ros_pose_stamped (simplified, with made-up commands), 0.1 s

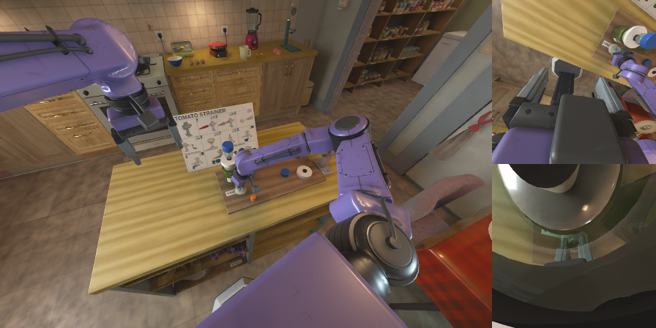R 495 -254 52, 17 4 -98, 21 -98 0, 20. L 489 -15 425, 0 0 -100, 0 -100 0, 94. Base. Camera 116 -42 720, 55 -35 -76, -54 -84 0
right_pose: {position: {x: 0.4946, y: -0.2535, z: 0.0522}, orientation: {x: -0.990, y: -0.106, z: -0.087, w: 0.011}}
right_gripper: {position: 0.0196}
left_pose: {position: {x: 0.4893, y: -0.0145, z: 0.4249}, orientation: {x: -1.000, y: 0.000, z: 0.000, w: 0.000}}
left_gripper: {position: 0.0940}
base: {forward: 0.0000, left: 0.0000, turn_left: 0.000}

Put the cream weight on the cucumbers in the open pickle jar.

right_pose: {position: {x: 0.4940, y: -0.2538, z: 0.0825}, orientation: {x: -0.990, y: -0.106, z: -0.089, w: 0.009}}
right_gripper: {position: 0.0137}
left_pose: {position: {x: 0.4889, y: -0.0144, z: 0.4250}, orientation: {x: -1.000, y: 0.000, z: -0.001, w: 0.000}}
base: {forward: 0.0001, left: 0.0000, turn_left: 0.000}
